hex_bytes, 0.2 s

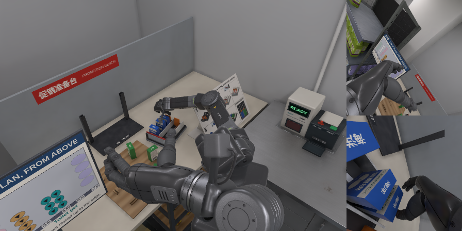R -120 1034 1245, 28 83 48, -87 0 50, 63, tips 15 7 124, 23 85 125, 7 86 126, -10 40 66, -22 39 59. L -78 331 311, -27 18 94, 95 -11 29, 96, tips 15 12 123, 21 -106 124, 4 -106 125, -13 -107 122, -28 -104 102. Base. Camera 1999, -4 65 76, 100 6 0

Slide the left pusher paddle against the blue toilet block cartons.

86F7F87BB7FA7EA80557E8008008008008008008008008008008008008008008007FE80B7F4800800800000800800800800800800800800800800800800800800800800800800
